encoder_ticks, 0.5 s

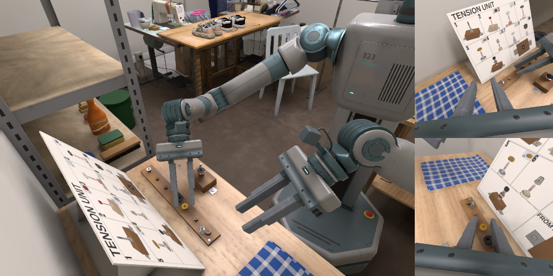R joints 41 44 -20 93 -107 72 -22, 748 -321 44, 55 51 -66, 68 -73 0, 33. L joints 72 12 -60 92 -133 69 28, 761 -124 161, 58 -53 -62, -67 -74 0, 37. Torso joints 635. Base. Camera 1024 -1 600, -60 -49 -63, -60 80 -4
2514,2545,1816,3107,827,2867,1795,33,2871,2179,1367,3096,538,2838,2369,37,635,0,0,2048

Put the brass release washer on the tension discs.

2502,2543,1815,3104,822,2854,1788,33,2871,2179,1367,3095,539,2839,2369,37,635,0,0,2048
